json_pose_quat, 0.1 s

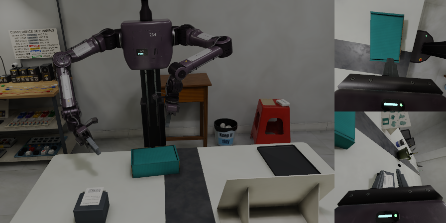R 612 -257 201, 68 62 -38, 50 -2 87, 34. L 449 79 233, 1 -21 -98, -100 -6 0, 0. Base. Camera 1760 36 846, -92 3 -38, 5 100 -4
{"right": {"position": [0.612, -0.257, 0.201], "rotation": [0.132, 0.465, 0.689, 0.540], "gripper": 0.034}, "left": {"position": [0.449, 0.079, 0.233], "rotation": [0.073, 0.722, -0.683, 0.076], "gripper": 0.000}, "base": [0.000, 0.000, 0.000]}

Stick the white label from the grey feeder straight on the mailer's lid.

{"right": {"position": [0.611, -0.256, 0.201]}, "left": {"position": [0.448, 0.079, 0.234]}, "base": [0.003, -0.002, 0.000]}
